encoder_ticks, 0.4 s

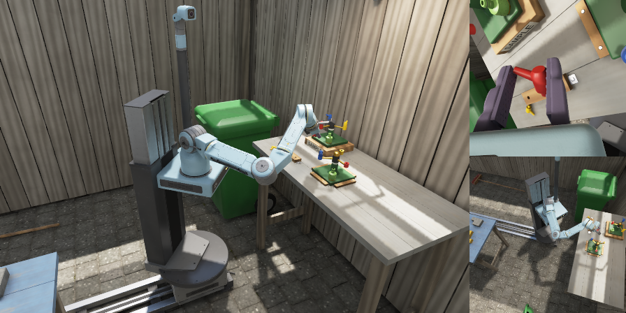R joints 24 98 124 99 106 -101 86, 638 214 192, 39 56 -74, 33 -83 -45, 33. Torso joints 526. Base. Camera 656 -1247 832, -26 84 -48, 96 30 0
2319,3167,3462,3176,3258,902,3029,33,526,0,0,2048

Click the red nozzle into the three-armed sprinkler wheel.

2388,3201,3506,3130,3248,1123,2636,0,527,0,0,2048
